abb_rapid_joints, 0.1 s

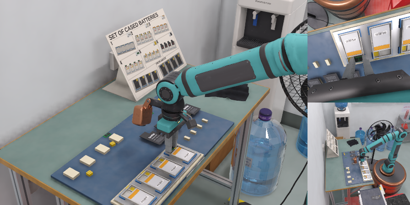R joints -2 -5 126 0 60 3, 545 17 54, 0 1 -100, 2 100 1, 22. Camera 34 904 863, 47 -71 -53, -84 -55 0
MoveAbsJ [-2.2,-5.2,125.7,0.2,59.7,3.0], vmax, fine, tool0;
g_MoveTo 22.3;

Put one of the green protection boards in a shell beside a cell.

MoveAbsJ [-2.2,-5.0,125.9,0.1,59.4,3.0], vmax, fine, tool0;
g_MoveTo 18.4;
